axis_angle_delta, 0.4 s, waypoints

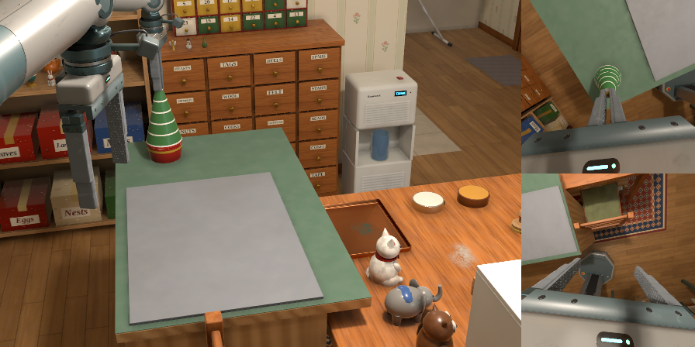R 510 -111 480, 0 0 -100, 0 -100 0, 128. L 283 899 235, 1 -1 -100, 0 -100 1, 9. Base. Camera 874 -953 947, -14 87 -47, 99 14 -3

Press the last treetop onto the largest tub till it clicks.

right position: 0.0 -0.2 0.0
left position: 0.0 -0.1 -1.9; rotation: -0.75 -0.57 -0.34 0.2; gripper: 0.0
base: 0.0 0.0 0.0
